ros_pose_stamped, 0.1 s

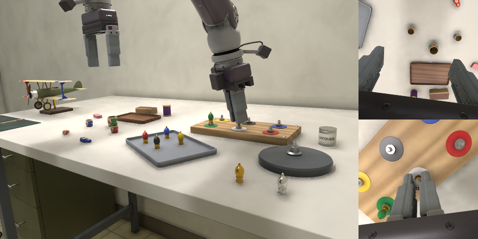R 652 -67 49, 20 -8 -98, -40 -92 -1, 11. L 485 235 188, 0 0 -100, 0 100 0, 94. Camera 103 -427 188, 68 70 -21, 71 -71 -4
right_pose: {position: {x: 0.6518, y: -0.0673, z: 0.0486}, orientation: {x: 0.974, y: -0.201, z: 0.105, w: 0.018}}
right_gripper: {position: 0.0113}
left_pose: {position: {x: 0.4848, y: 0.2347, z: 0.1883}, orientation: {x: 0.000, y: -1.000, z: 0.000, w: 0.001}}
left_gripper: {position: 0.0940}

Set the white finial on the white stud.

right_pose: {position: {x: 0.6523, y: -0.0676, z: 0.0505}, orientation: {x: 0.967, y: -0.232, z: 0.104, w: 0.022}}
right_gripper: {position: 0.0002}
left_pose: {position: {x: 0.4850, y: 0.2344, z: 0.1883}, orientation: {x: 0.000, y: -1.000, z: 0.000, w: 0.001}}
